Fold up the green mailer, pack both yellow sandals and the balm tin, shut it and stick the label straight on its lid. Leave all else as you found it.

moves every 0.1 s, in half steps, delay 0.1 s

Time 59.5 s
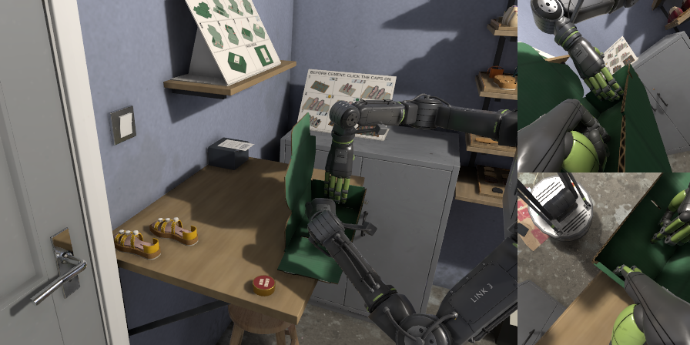C524 R570626536525569568477572435096t515463606i521633605m503635607r487632604l469625583e630580551 L547643489505585553491553416000t521456580i516445627m506457575r490460566l478462560e578635384

Ri501485509m500482507 Li509533484
R510498525m500481508r501495504
R510504518i501485509m501481508r501495504
R509506515i501485509m501481508r501495503 L499546490i510535482
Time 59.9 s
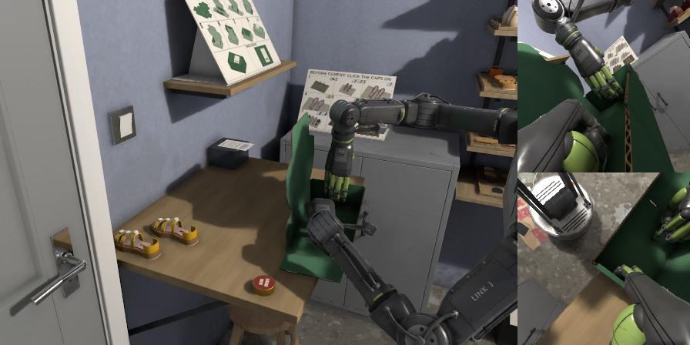C524 R570625538525569568477573435096t515463606i520632605m503633607r487632604l469625583e631579551 L546643489505585553491553416000t521456580i516445627m506457575r490460566l478462560e579635383

R507510511i501485509m501481507r501495503 L500546493
R506512509i502485509m502481507 L501546494i509533484
R505514508 L500546496
R504516505i502489506 L502546497i509533483
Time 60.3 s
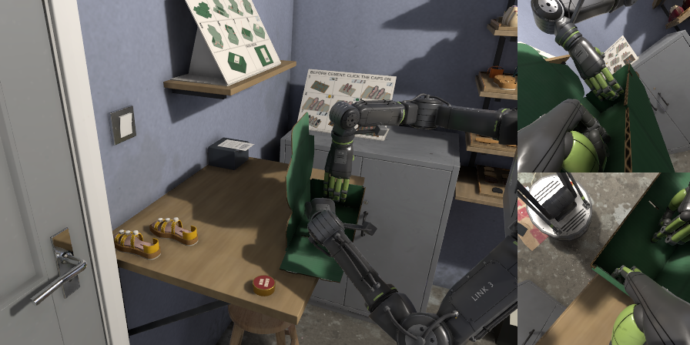C524 R569626536525569568476572435096t515463606i521626609m503627609r488628607l469625583e630580551 L546642490504585553491553416000t521456580i516447626m506457575r490460566l478462560e579635384

R503516502i501491505m502488505r500502498 L502546497
R503514499i501494504m502491504r500504498 L504548498i509532483
R502512497i501497502m502494503 L507548497
R501502491i500500501m501498502r500502499 L507550497
